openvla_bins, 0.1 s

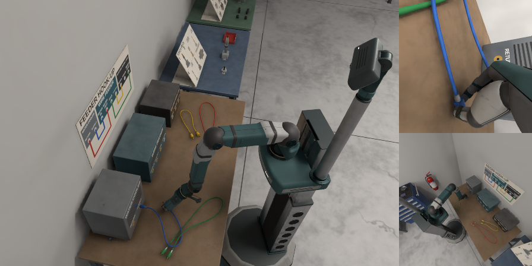R -177 393 1744, -41 29 87, -69 52 -50, 2, tips 15 35 124, 15 60 125, 6 44 68. Base. Camera 2438, 4 -66 -75

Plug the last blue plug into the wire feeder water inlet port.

128 128 128 128 128 128 1 128 128 128 128 128 128 128 129 127 128 128 128
